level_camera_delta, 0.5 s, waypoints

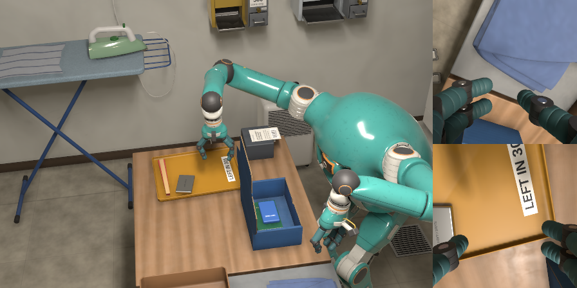R -54 1276 1583, 3 100 1, 100 -3 -3, 72, tips 0 -45 145, 12 44 147, -12 44 147. L 253 1225 1092, -18 98 -4, -81 -17 -55, 24, tips 0 21 145, 12 -20 146, -12 -20 146. Base. Camera 2197, -3 61 79, 100 4 0

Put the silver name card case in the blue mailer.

R379502501498506503501t500499500i500501500m500501500 L500500500500500500501t500500500i500500500m500500500 B500500500
